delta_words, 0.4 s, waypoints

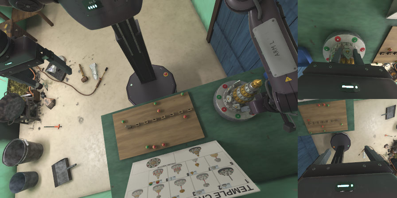R -358 322 198, 0 100 0, -97 0 -24, 110. L 304 676 162, -15 98 13, -97 -12 -22, 37. Base. Camera 778, -18 93 32, 98 19 0

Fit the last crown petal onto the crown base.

R right 0 L right 1 up 20 near 9 tipaway 0 open 9 B500500500
